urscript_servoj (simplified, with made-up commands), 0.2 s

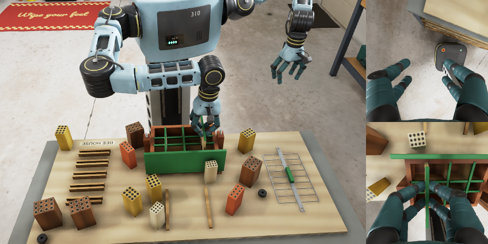R joints 84 26 -86 103 -95 95 4, 424 -51 1010, -1 -4 -100, -29 -95 5, 0, tips 19 -7 130, 19 8 131, -19 7 130, -19 -8 130. L joints 35 115 -39 141 -78 74 -55, 293 351 1038, 0 0 -100, 0 -100 0, 59, tips 19 38 131, 19 -38 131, -19 -38 131, -19 38 131. Torso joints 757. Base. Camera 1057 -367 1681, -69 27 -67, 36 93 0
right: servoj([1.4656, 0.4566, -1.5005, 1.8018, -1.6559, 1.6600, 0.0670])
right: rq_move(255)
right: set_thumb([0.019, -0.007, 0.130])
right: set_index([0.019, 0.008, 0.131])
right: set_middle([-0.019, 0.007, 0.130])
right: set_ring([-0.019, -0.008, 0.130])
left: servoj([0.6056, 2.0007, -0.6725, 2.4620, -1.3630, 1.2872, -0.9681])
left: rq_move(120)
left: set_thumb([0.019, 0.038, 0.131])
left: set_index([0.019, -0.038, 0.131])
left: set_middle([-0.019, -0.038, 0.131])
left: set_ring([-0.019, 0.038, 0.131])
set_torso([0.757])
set_base([0.000, 0.000, 0.0000])

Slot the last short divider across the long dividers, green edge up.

right: servoj([1.4599, 0.4565, -1.5051, 1.8028, -1.6624, 1.6542, 0.0683])
right: set_thumb([0.019, 0.018, 0.115])
right: set_index([0.019, -0.033, 0.097])
right: set_middle([-0.019, -0.032, 0.098])
right: set_ring([-0.019, 0.029, 0.101])
left: rq_move(118)
set_base([0.000, 0.000, 0.0001])
